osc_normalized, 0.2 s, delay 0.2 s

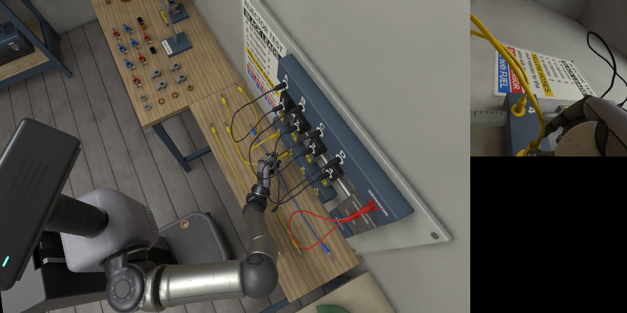R 561 27 948, 93 25 -28, 0 74 67, 9, tips 13 24 105, 13 55 105, 5 35 61, -8 33 55. Base. Camera 342 -254 1819, 10 38 -92, 89 -44 -8

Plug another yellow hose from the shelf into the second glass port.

[0.003, 0.008, -0.006, 0.000, 0.000, 0.000, 1.00, 0.000, 0.013, 0.000, 0.007, -0.021, 0.001, 0.000, 0.000, 0.000, 0.000, 0.000, 0.000, 0.000, 0.000, 0.000]
